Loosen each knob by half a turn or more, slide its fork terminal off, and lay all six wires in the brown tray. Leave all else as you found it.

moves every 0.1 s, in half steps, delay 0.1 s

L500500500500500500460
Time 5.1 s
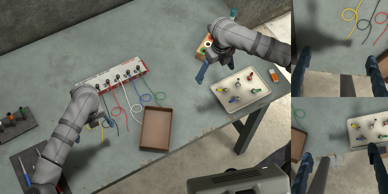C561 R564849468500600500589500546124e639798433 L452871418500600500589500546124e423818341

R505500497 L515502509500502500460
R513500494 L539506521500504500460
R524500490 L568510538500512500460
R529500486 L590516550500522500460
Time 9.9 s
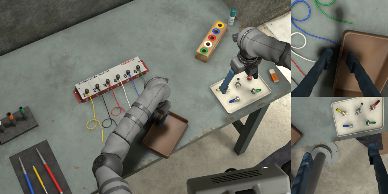C561 R586849458500600500589500546124e660798422 L510900444500600499587500450033e469838371

L500464500
L498442501504498500500
L497430502506496499500
L476426510511494498500
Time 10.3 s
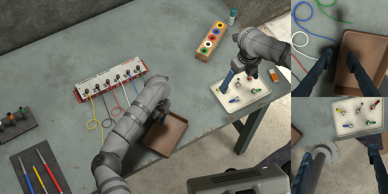C561 R586849458500600500589500546124e660798422 L510896444500600500587500450033e468835372

L453422522514492496500
L424432533516490495500
L401446541517488494500e445490476
L386466543517488494500
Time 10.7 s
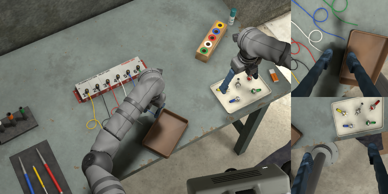C561 R586849458500600500589500546124e660798422 L504883447502600508589502454033e460830370

L378476546519488493500
L376484547519488493500
L376486547519488493500
L374490548519490493500
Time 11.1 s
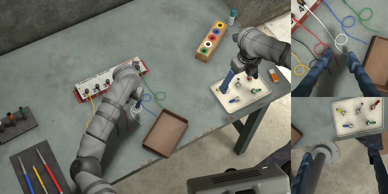C561 R586849458500600500589500546124e660798422 L484878454505598518592503461033e452830366

L374492548519490493500
L376498551519490493500
L379502555519488493500
L385512558519488493500
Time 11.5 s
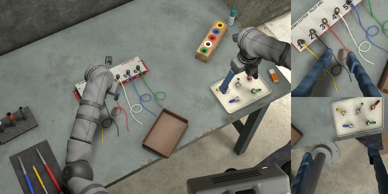C561 R586849458500600500589500546124e660798422 L463877462508595529594502466033e446830362

L392520558521488492500
L412530555519490493500
L435536550517490494500
L462530538
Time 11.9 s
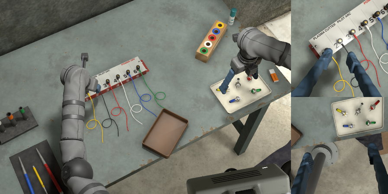C561 R586849458500600500589500546124e660798422 L445879471511592539596500473033e447828363

L482518523507496500500
L495506510
hold
hold
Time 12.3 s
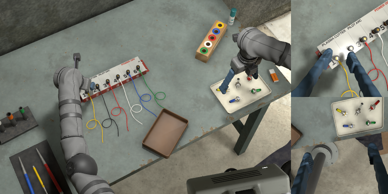C561 R586849458500600500589500546124e660798422 L440883476512589543597499475033e450827366

hold
L499512503
L499524506
L497536507
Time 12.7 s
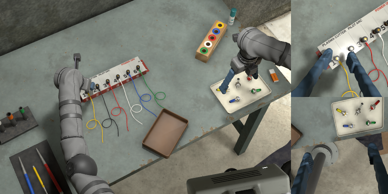C561 R586849458500600500589500546124e660798422 L440884476511589544597500475033e450827366

L499540506
L498536504
L498530501
L499518503
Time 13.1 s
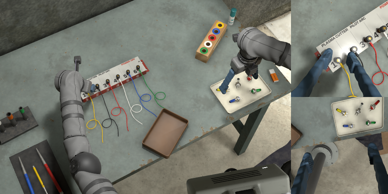C561 R586849458500600500589500546124e660798422 L439890477511589544597500475033e453827368

hold
hold
L500500500
hold
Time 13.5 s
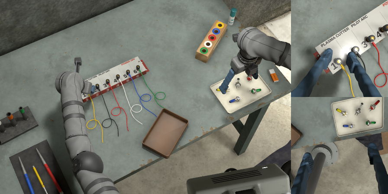C561 R586849458500600500589500546124e660798422 L439892477511589544597500475033e455827368

hold
L499500498500500500467
L499502498
hold
L500502500500496500500
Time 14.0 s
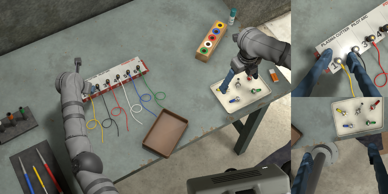C561 R586849458500600500589500546124e660798422 L439892477511589544597500475029e454828368

L498500501500478500500
L496500500500458500500
L496500500500436500500
L493500500500422500500
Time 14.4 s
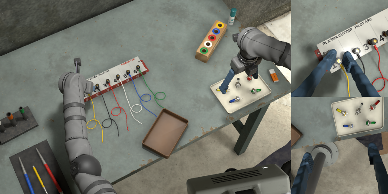C561 R586849458500600500589500546124e660798422 L439892477505589545599500490015e453830367

L494500499500414500500
L494500499503410501500
L493500497503410501500
L495500496500410500500
